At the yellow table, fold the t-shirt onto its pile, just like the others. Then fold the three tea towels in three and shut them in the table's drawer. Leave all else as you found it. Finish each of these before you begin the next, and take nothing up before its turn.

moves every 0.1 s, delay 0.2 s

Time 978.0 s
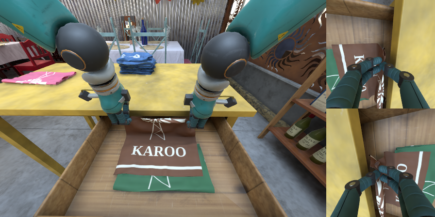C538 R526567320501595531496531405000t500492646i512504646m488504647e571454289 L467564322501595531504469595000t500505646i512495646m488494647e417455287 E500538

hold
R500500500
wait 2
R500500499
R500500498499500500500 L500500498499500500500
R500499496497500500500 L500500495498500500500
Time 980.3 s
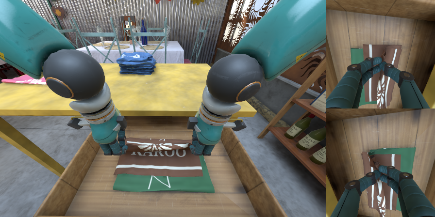C538 R526577300500599514500514401000t500492646i512504646m488504647e572461289 L467575300500599514500486599000t500505646i512495646m488494647e416463287 E500538

R500515493498500500500 L500517493498500500500e506512501
R501515493498500500500 L500516493498500500500
R501512494498500500500 L500513494498500500500
R500510495498499500500 L500512494
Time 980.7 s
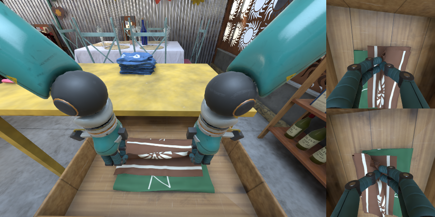C538 R526583296500599511500511401000t500492646i512504646m488504647e571466290 L467582296500599511500489599000t500505646i512495646m488494647e418468287 E500538

R500507496 L500508496499500500500
R500505498499500500500 L500505497
R500503499 L500503499499500500500
hold
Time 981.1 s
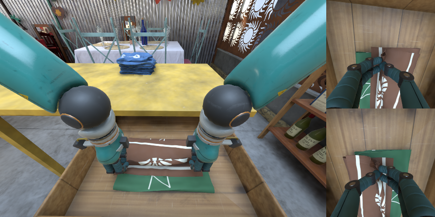C538 R526587294500600509501509400000t500492646i512504646m488504647e570469289 L467586294500600509500491600000t500505646i512495646m488494647e418472287 E500538

hold
hold
R500500499498500500500t500522487i500485492m500483491 L500500498498500500500t500476485i500516491m500518490
R500501498496500500500t500510494i500496497m500495496 L500500498497499500500t500490493i500505496m500507495
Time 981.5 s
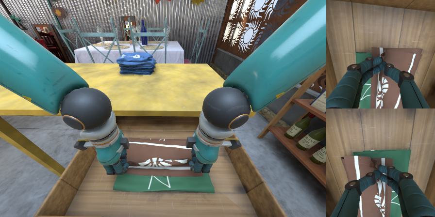C538 R526588294500600509501509400000t500492646i512504646m488504647e570469289 L467587294500600508500492600000t500505646i512495646m488494647e418472287 E500538

Rt500495499i500509500m500508500 L500500499t500507498i500492500m500494499
Rt500490500i500514501m500513500 L501500499499500500500t500513500i500488501m500489500
Rt500489501i500514501m500514501 Lt500515501i500487502m500487501
Rt500493501i500508501m500508501 L500500500t500509501i500492501m500492501
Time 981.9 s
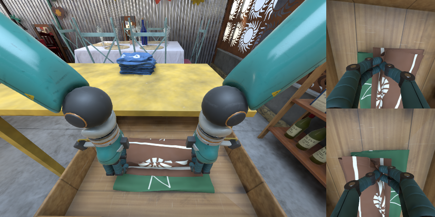C538 R526588294500600505501505400001t500490645i512508646m488508646e570469290 L467587293500600506499494600000t500508644i512492645m488492646e419472287 E500538

Ri500503500 Lt500503500i500497500m500498500
hold
Lt500499500i500501500
hold
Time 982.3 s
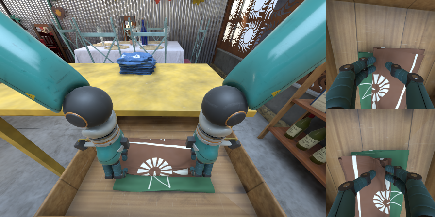C538 R526588294500600505501505400020t500481646i512518646m488518647e570469290 L467587293500600505499495600019t500519645i512483647m488482646e419472287 E500538

Ri500499500
hold
R500500499
R500501497498500500500 L500500498498500500500
R500501495496500500500 L500501495496500500500
R500501492494500500500 L500502492494500500500
R500501489493500500500e497499501 L500502489493500500500
R500501486492500500500e497500500 L500500486492500500500e503499501
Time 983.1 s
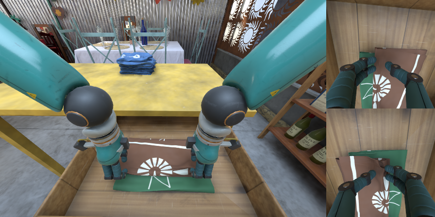C538 R526588291500600500501500400019t500481646i512517646m488518647e570469290 L467587291500600500499500600019t500519645i512483647m488482646e419472287 E500538

R500498485492500500500 L500497484492501500500
R500490489 L500490489
R500484494 L500484494
R500480500501500500500 L500480500501499500500
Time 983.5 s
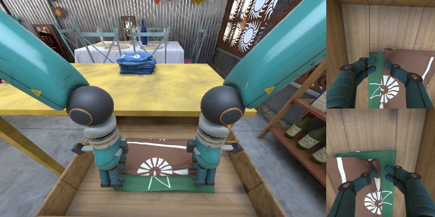C538 R526588286500600490500490400019t500481646i512517646m488518647e570468290 L467587285500600490500510600019t500518645i512483647m488482646e419471287 E500538

R500481502502500500500 L500481503502499500500
R500481503503500500500 L500481504502500500500
R500480504 L500480505502500500500
R500480506502500500500 L500480505503500500500
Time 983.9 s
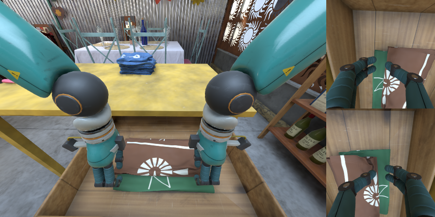C538 R526580286500600492501492400019t500481646i512517646m488518647e572461289 L467578285500600492499508600019t500518645i512483647m488482646e417464287 E500538

R500481506503500500500e500482498 L500481505e499482499
R500481505503500500500 L500482506502500500500
R500481506503500500500 L500481506503500500500
R500481506502500500500 L500481506503500500500
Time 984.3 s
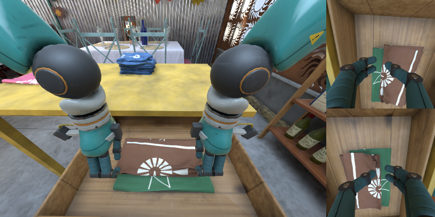C538 R526570288500600497500497400019t500481646i512517646m488518647e573453288 L467569288500600496499504600019t500518645i512483647m488482646e415457286 E500538

R500481506503500500500 L500481507503500501500
R500481506503500500500 L500481506503500501500
R500482507503500499500 L500482507503500500500
R500482508503500500500 L500482508503500500500
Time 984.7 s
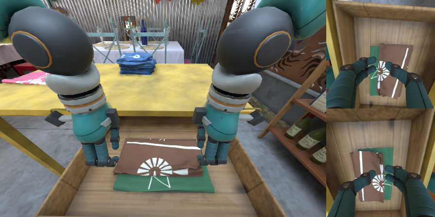C538 R526562291500600501500501400019t500481646i512517646m488518647e575446287 L467560291500600501499499600019t500518645i512483647m488482646e414450285 E500538

R500482507503500500500 L500482507503500500500
R501484507502500500500e501486496 L500484507
R500487506502500500500 L500488506502500500500
R500492504 L499492504e501491498
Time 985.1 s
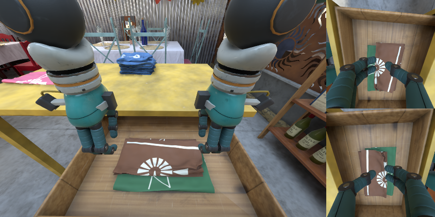C538 R526554294500600505500505400019t500481646i512517646m488518647e576440285 L467553294500600505499495600019t500518645i512483647m488482646e412445283 E500538

R500494503 L500493503501500500500
R500497502
hold
R500500500501500500500
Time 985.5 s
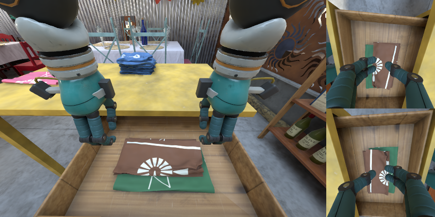C538 R526551296500600506500506400019t500481646i512517646m488518647e576438284 L467550295500600507499493600019t500518645i512483647m488482646e412442283 E500538

hold
hold
hold
B500501500
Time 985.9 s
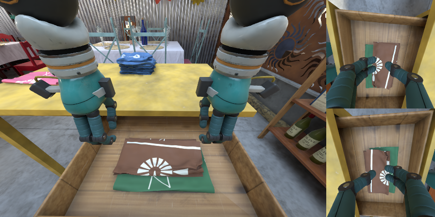C538 R526551296500600507500507400019t500481646i512517646m488518647e576438284 L467550295500600507499493600019t500518645i512483647m488482646e412442283 E500538

B500504500
B500506500
B500509500
R499500500 B499511500
B499514500
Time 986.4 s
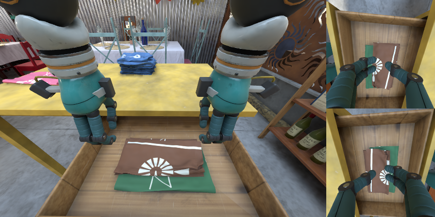C538 R526551296500600507500507400019t500481646i512517646m488518647e576438284 L467550295500600507499493600019t500518645i512483647m488482646e412442283 E500538

L499500500 B500516500
B500519500
B500521500
B500523500
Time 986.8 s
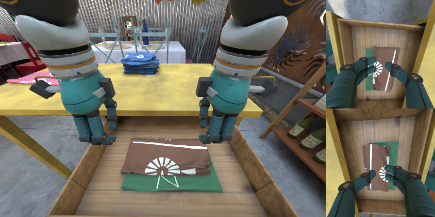C538 R526551296500600507500507400019t500481646i512517646m488518647e575438284 L467550296500600507499493600019t500518645i512483647m488482646e411442283 E500538

B500525500
B499527500
B499529500
B499530500
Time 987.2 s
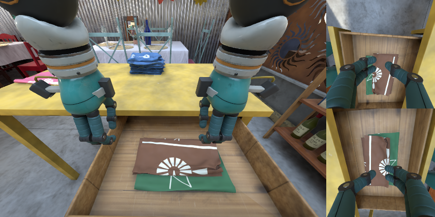C538 R526551296500600507500507400019t500481646i512517646m488518647e576438284 L467550295500600507499493600019t500518645i512483647m488482646e412442282 E500538

B500532500
B500534500
B500535500
B499536500
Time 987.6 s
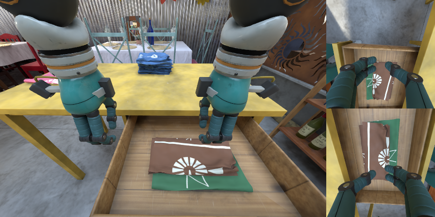C538 R526551296500600507500507400019t500481646i512517646m488518647e576438284 L467550295500600507499493600019t500518645i512483647m488482646e412442283 E500538

B499537500
B499539499
B499539499
B500539500
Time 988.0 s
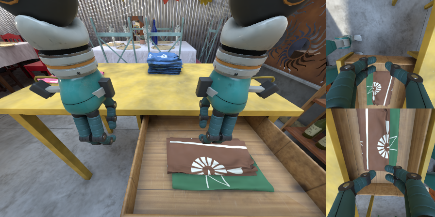C538 R526551296500600507500507400019t500481646i512517646m488518647e574438284 L467550296500600507499493600019t500518645i512483647m488482646e410442283 E500538

B500539500
B499540500
B499540500
B499540500
